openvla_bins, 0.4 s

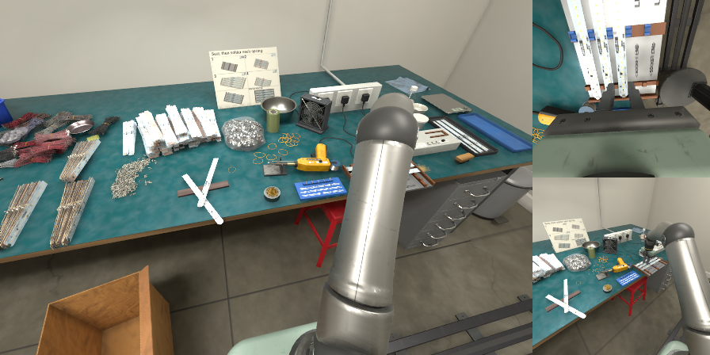R 388 -36 851, 0 72 69, 23 68 -70, 24. Base. Camera 641, 0 -72 -70

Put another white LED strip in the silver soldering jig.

58 109 114 127 99 102 56 128 128 128
